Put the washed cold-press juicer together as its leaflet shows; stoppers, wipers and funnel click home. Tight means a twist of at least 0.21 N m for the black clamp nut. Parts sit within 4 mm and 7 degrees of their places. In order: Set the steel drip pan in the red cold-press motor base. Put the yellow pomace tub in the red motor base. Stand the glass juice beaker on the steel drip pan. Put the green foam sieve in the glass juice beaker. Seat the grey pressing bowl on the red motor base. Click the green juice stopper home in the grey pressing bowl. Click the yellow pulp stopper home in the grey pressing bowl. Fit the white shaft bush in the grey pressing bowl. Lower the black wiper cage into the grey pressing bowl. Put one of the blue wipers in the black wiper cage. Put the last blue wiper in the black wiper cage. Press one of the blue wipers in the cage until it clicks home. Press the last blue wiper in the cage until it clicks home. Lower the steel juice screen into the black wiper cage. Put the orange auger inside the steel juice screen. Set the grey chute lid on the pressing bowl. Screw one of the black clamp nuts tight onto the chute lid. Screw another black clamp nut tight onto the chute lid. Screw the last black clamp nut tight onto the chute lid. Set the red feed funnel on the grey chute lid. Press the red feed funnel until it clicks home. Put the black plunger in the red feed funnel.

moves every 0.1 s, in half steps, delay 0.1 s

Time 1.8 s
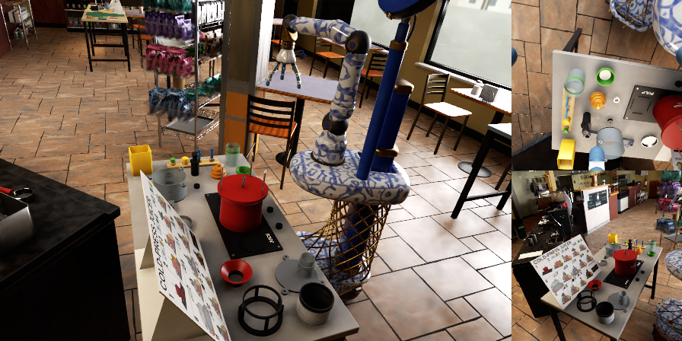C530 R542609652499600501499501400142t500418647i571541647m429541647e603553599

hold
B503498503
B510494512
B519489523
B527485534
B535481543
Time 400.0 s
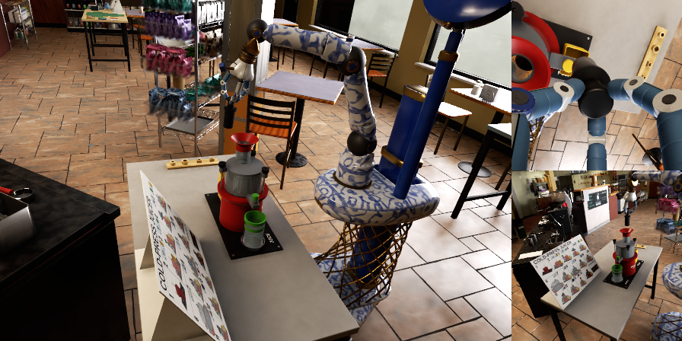C530 R489600555470595508485488598026t500479646i517509646m480511646e586559549

R549458432
R547482435
R538512448
R523542468
R512556484
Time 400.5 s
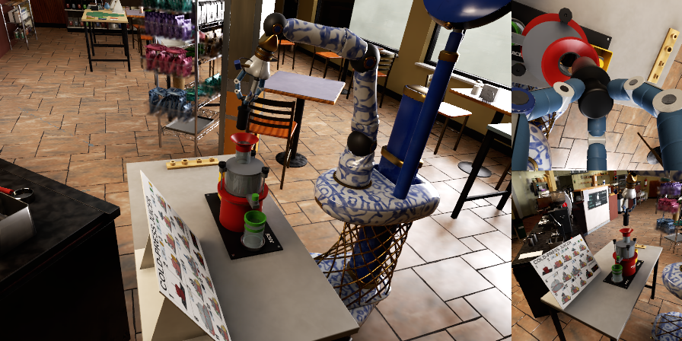C530 R502598538470595507484488598026t500479646i517509646m480511646e598555550

R504552495
R501536498i477486486m525484484
hold
hold
hold
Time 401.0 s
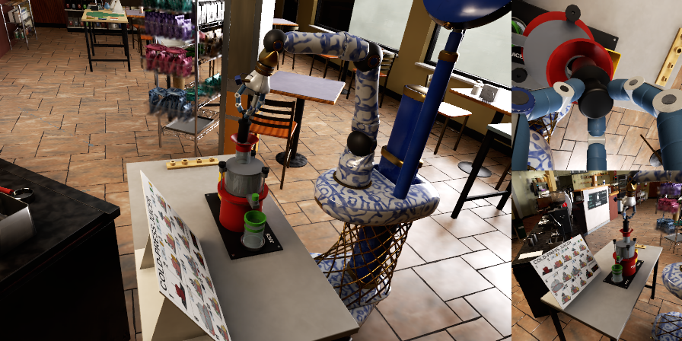C530 R502606537471595507484488598026t500479646i516510646m480511646e599555551

R498510503499500492500
R496524502496500485500
R496534499495500489500
R499540502
R502554501
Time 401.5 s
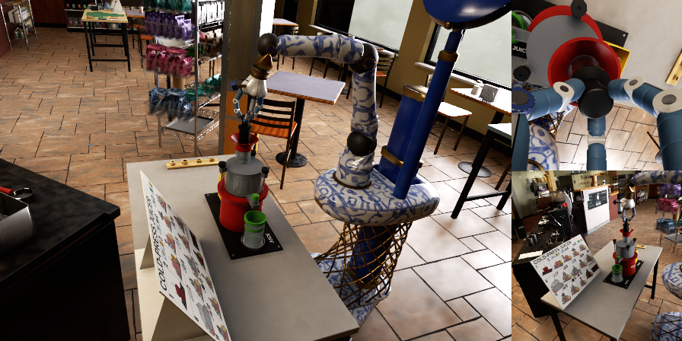C530 R502613537478597505484492598026t500479646i516510646m480511646e595556548

R500564500
R500560500
R503546500
R501524498i478485487
hold
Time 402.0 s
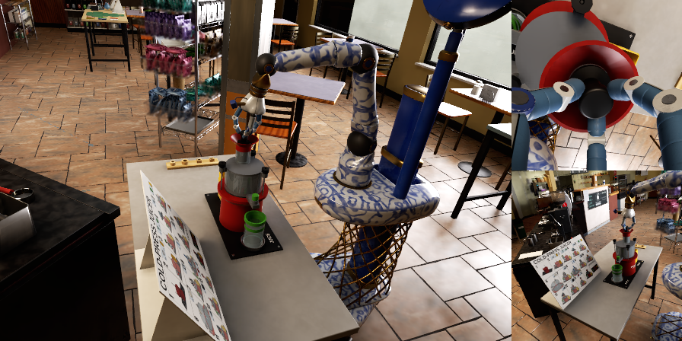C530 R502627537478597505484492598026t500479646i516510646m480511646e595556548

R500502500
hold
Rt500516493i483489491m519487489
R500500500t500505498i494496497m507495497
R500498500t500499500i501500500m499500500
R500496500t500499500i501501500m499501500
R500492500t500499500i501501500m499501500
R499472502t500498500i501501500m499501500
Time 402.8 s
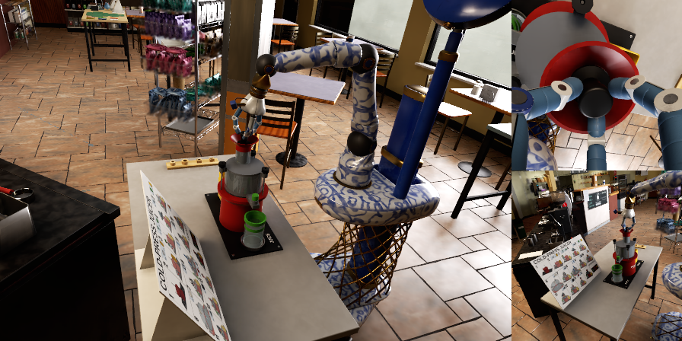C530 R502626537478597505484492598030t500477646i518510646m479512646e595556548

R499450502t500495500i505503500m496502500
R500430500t500495500i506503500m496502500
R500418500i505503500m498501500
R500428500
R500448500
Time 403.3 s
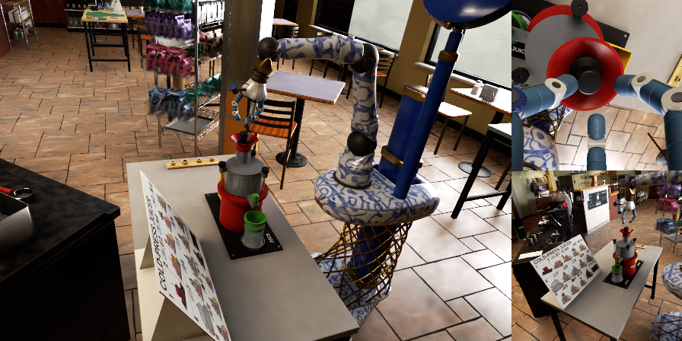C530 R502609537477597504484492598041t500471646i524514646m475514646e595556549

R500474500
R500492500
hold
hold
hold
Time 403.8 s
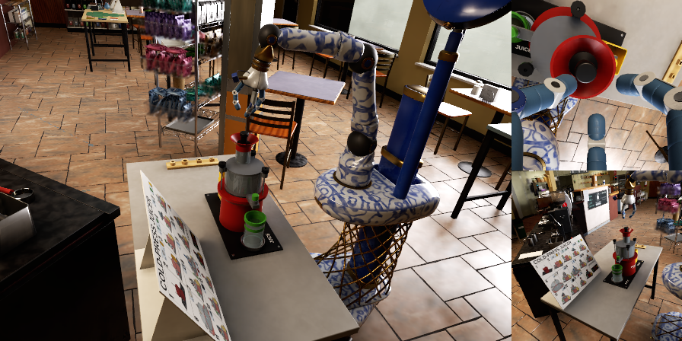C530 R502604537477597505484492598041t500471646i525514646m475514646e595556548

hold
hold
hold
hold
hold
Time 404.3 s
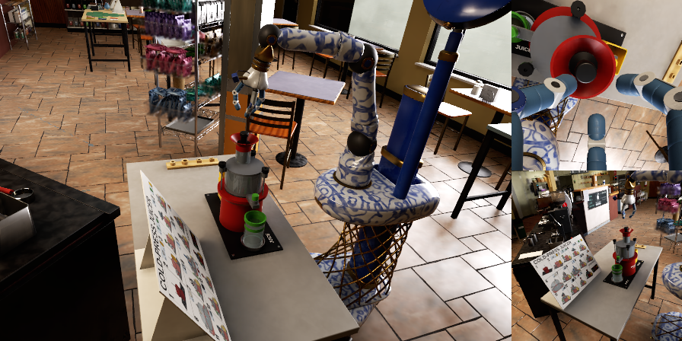C530 R502604537477597505484492598041t500471646i525514646m475514646e595556548

done
